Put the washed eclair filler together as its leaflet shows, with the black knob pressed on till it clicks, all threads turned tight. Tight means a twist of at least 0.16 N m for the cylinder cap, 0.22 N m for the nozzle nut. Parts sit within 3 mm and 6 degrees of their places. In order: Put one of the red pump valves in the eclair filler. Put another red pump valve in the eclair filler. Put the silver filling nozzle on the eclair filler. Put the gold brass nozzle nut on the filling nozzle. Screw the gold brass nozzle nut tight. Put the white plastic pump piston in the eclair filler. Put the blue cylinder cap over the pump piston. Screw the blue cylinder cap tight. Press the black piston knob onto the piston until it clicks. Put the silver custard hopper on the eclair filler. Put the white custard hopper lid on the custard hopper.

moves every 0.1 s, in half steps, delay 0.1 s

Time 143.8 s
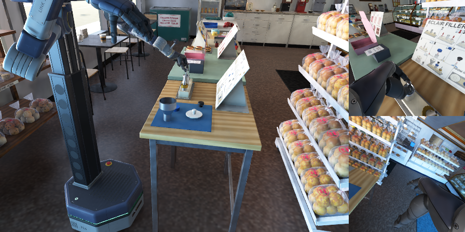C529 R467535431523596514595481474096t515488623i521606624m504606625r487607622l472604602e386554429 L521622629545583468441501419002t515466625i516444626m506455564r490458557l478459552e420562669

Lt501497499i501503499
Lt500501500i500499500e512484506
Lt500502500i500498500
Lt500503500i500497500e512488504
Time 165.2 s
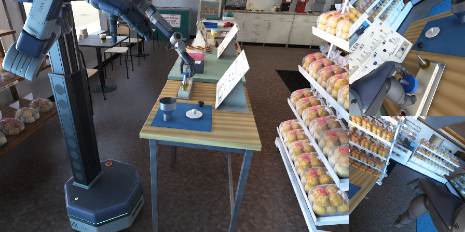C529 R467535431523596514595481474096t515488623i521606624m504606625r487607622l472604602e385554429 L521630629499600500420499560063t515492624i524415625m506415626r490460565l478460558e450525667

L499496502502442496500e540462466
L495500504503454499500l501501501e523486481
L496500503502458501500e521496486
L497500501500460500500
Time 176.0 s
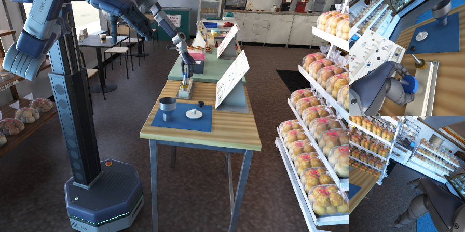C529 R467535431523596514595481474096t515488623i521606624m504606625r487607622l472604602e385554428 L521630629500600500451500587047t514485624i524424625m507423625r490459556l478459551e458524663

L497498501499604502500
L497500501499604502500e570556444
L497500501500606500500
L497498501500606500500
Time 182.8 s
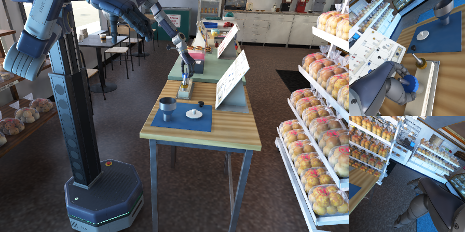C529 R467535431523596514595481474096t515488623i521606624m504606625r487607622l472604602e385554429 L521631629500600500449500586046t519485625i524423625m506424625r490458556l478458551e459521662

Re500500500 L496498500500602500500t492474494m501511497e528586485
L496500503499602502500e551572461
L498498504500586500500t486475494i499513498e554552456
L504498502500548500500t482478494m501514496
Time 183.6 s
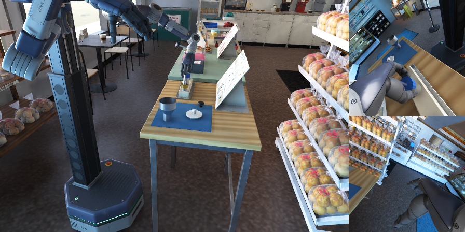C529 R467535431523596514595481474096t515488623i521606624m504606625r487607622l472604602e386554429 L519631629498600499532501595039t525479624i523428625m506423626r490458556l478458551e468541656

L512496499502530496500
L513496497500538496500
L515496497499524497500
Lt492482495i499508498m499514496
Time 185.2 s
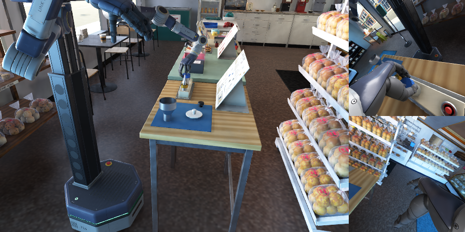C529 R467535431523596514595481474096t515488623i521606624m504606625r487607622l472604602e386554429 L519631631498600500577501564027t532470622i523431624m505425625r490458556l478458551e478544645

hold
hold
Lt490489497i499507498m500512497
Lt496496499i500502499m500504499
Lt500501500i500499500m500499500
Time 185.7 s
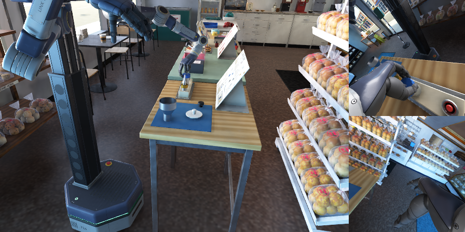C529 R467535431523596514595481474096t515488623i521606624m504606625r487607622l472604602e386554428 L519631630498600500578501562026t533469622i523432625m506426626r490458556l478458551e478544644

L514496491t499502500i500498500m500498500
Lt498504501i499498500m500497500
L509496491499498497500t497506501i499498500m500497500
L508496493499490497500t489518502i499489500m500489499r500500503l501502502
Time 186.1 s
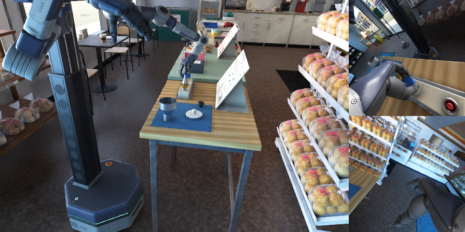C529 R467535431523596514595481474096t515488623i521606624m504606625r487607622l472604602e386554428 L520631630498600501579501562031t537471622i525427625m506422626r490458556l478458551e479544643

L505498494499478497500t486523502i499486500m500488499r500501504l501502503
L502498496499452497500t479523500i499486499m500494499r500502507l501502506
L498498499501430498500t484510500i500495500m500501500r500501504
L496496503501424498500t492499500i500501500r500499504
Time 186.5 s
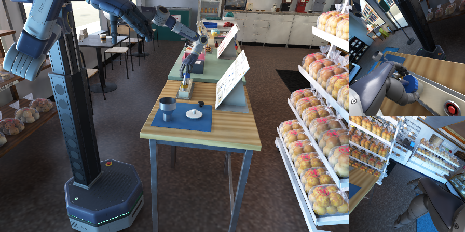C529 R467536430523596514595481474096t515488623i521606624m504606625r487607622l472604602e385554428 L521631629499600500566500575066t523493624i523413625m506411625r490459560l479460554e476543647

L496496503498432499500i500504500r500500502l500500502
L498496499498458499500r500500502l500500502
L501498498t501498500
Lr500501501
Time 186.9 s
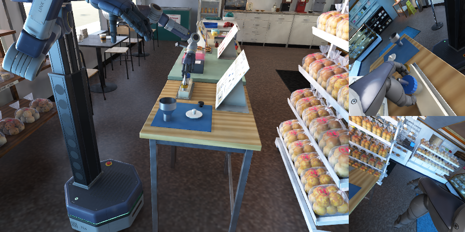C529 R467535431523596514595481474096t515488623i521606624m504606625r487607622l472604602e385554428 L521631629499600500525500597064t515493624i523415625m506414625r490459564l478461558e466541657

Lr500501501
hold
Lr500500501
L495498502
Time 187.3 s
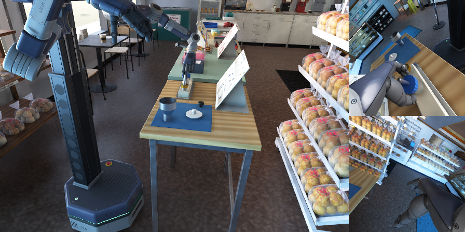C529 R467535430523596514595481474096t515488623i521606624m504606625r487607622l472604602e385554428 L521631629499600500525500597062t515492624i523415625m506414625r490460566l478461559e466541657

hold
L496500500
hold
hold
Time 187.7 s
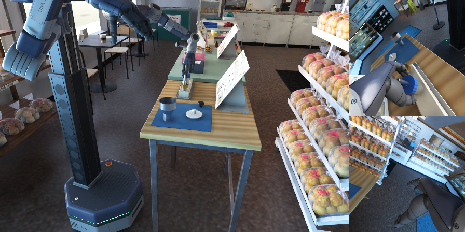C529 R467535431523596514595481474096t515488623i521606624m504606625r487607622l472604602e385554429 L521631629500600500525500597062t515492624i523415625m506414625r490460566l478461559e466541657

hold
Lt500494500i500506500m501505500
hold
L498498499500504500500m500505500
L498498499500506500500t500496500i500505500m500505500
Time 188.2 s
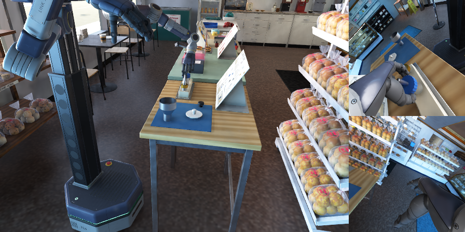C529 R467535431523596514595481474096t515488623i521606624m504606625r487607622l472604602e385554429 L520631629500600500525500597054t515488624i523419625m507418625r490460566l478461559e466541657

L498498499500506500500t500501500m500505500
L498498499500510500500i500505500m500505500
L497498501500520500500t500494500i500502500m500502499
L499498502500532500500t500480497i500507499m500507498r500500497l501500498
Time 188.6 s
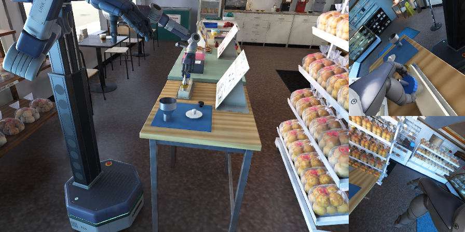C529 R467535431523596514595481474096t515488623i521606624m504606625r487607622l472604602e385554429 L520631629499600500530500595051t516488624i523423625m506422626r490460566l478461559e467541656

L499500502500538500500t501468493i499512498m500512496
L497500501500538500500t500468492i499514497m500515495r500500497l501500497
L496498500500526500500t498468492i499517497m500517495r500500497
Lt495469492l501500498
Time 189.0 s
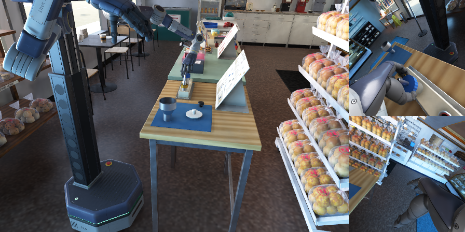C529 R467535431523596514595481474096t515488623i521606624m504606625r487607622l472604602e385554429 L521631629500600500553500585046t520483624i523423625m506423625r490460563l479461557e473543651

Lt493469492r500500497l500500498
Lm501515496r500500497l500500498
L495498502500504500500
L495498502500516500500t492468491r500499497l500499498
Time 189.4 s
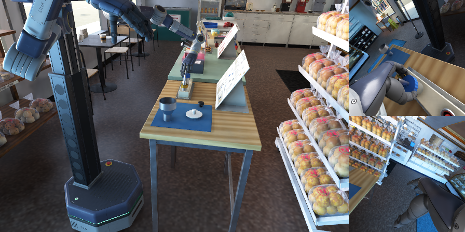C529 R467535430523596514595481474096t515488623i521606624m504606625r487607622l472604602e385554428 L521631629500600500556500583045t521484624i523424625m505424625r490460560l479461554e473543650

L496500500500526500500
L497500501500522500500t490468491r500499498l500499498
hold
Lt488469491r500499499l500499499
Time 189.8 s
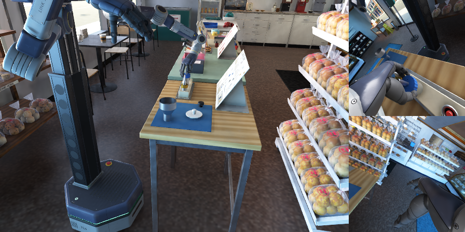C529 R467535431523596514595481474096t515488623i521606624m504606625r487607622l472604602e385554429 L520631629500600500565500576044t522483624i524425625m505424625r490459557l478460552e475543648

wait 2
Lt486469491i499514497r499499499
Lt494484497i499507499m501508498r500499500
Lt501500500i499500500m500501500r500501500
Lt500502500i500498500m500499500r500501500
Lt499503500i500497500m500497500
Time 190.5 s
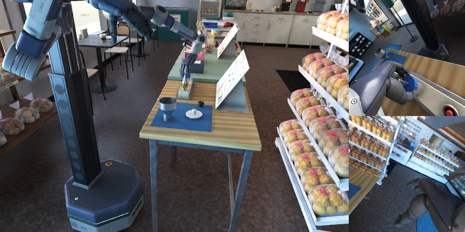C529 R467535431523596514595481474096t515488623i521606624m504606625r487607622l472604602e385554429 L520631629500600500566500575046t524485624i524424625m505423625r490458557l478459551e475543648

Lt498503500i500497500m500496500
Lt497507500i500493500m500492500r500500502l500501501
Lt495508500i500492500m501492500r500501504l500501503
Lt495506500
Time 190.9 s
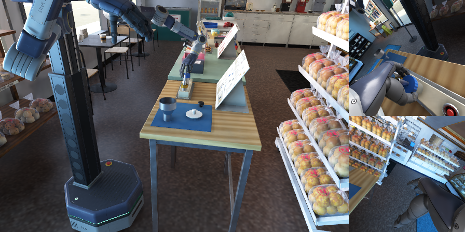C529 R467535431523596514595481474096t515488623i521606624m504606625r487607622l472604602e385554428 L521631629500600500567500575057t521490624i524418625m505417625r490459557l478459552e476543647

L496484500t495502500m501498500r500501506l501501506
L497462501l501501504
L497442501r500500504l500500503
L497426501r500500502l500500502
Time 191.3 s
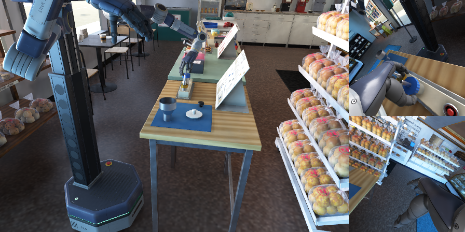C529 R467535431523596514595481474096t515488623i521606624m504606625r487607622l472604602e385554428 L521626629500600500567500575065t516494624i524414625m506413625r490460564l479461557e475541649

Re500500500 L497430496500496496500r500500502e485446517
L497448492500490487500
L500468482498484479500
L506478467496480473500
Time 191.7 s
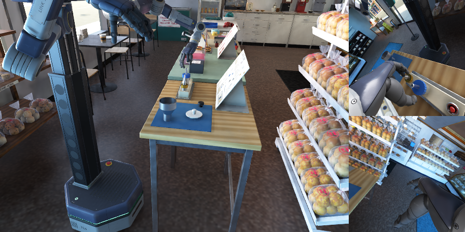C529 R467535430523596514595481474096t515488623i521606624m504606625r487607622l472604602e385554428 L521613628507600501563495578065t516494624i524414625m506413625r490460566l478461559e471529654

L509488455497480471500
L509498451495478470500
L511506447493478470500
L512512446492476471500
